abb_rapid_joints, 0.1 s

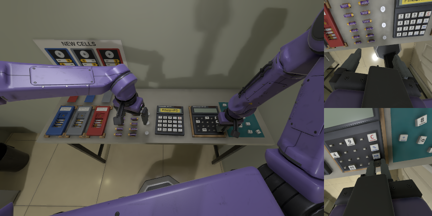R joints 146 14 -21 132 6 -13 -12, 335 -370 44, 0 0 -100, -22 -98 0, 19. L joints 125 24 61 113 93 80 -157, 408 44 182, 0 0 -100, -50 -87 0, 94. Torso joints 747. Base. Camera 120 -15 649, 55 -12 -83, -21 -98 0
T_ROB_R: MoveAbsJ [145.6,14.0,-20.6,131.7,6.5,-13.4,-12.0], vmax, fine, tool0;
T_ROB_R: g_MoveTo 18.7;
T_ROB_L: MoveAbsJ [124.7,24.4,61.1,113.1,93.2,80.0,-157.4], vmax, fine, tool0;
T_ROB_L: g_MoveTo 94.0;
Set_torso [747.3];
Set_base [0.0,0.0,0.0];

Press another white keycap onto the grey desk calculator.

T_ROB_R: MoveAbsJ [143.4,14.6,-20.0,130.9,6.0,-11.8,-12.4], vmax, fine, tool0;
T_ROB_R: g_MoveTo 0.1;
